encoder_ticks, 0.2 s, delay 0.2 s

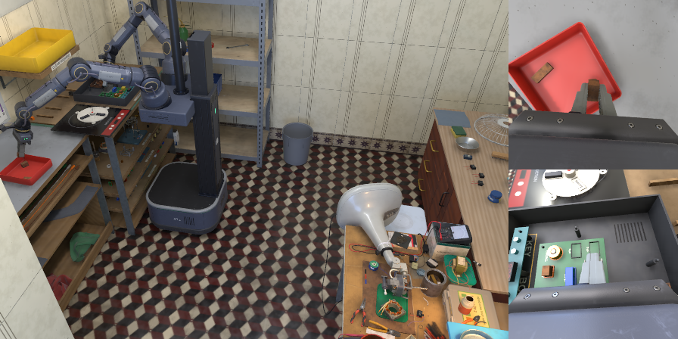R joints 29 56 24 91 6 42 -108, 506 -117 74, 0 71 -71, 100 0 0, 0. L joints 32 56 -18 48 -1 44 12, 569 639 86, 25 23 -94, 78 -63 5, 17. Torso joints 560. Base. Camera -837 2081 1316, 14 -77 -62, -98 -19 1
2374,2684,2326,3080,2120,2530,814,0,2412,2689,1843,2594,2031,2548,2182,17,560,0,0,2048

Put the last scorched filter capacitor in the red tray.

2374,2680,2327,3080,2121,2532,815,0,2484,2819,1843,2395,2077,2603,2266,0,560,0,0,2048
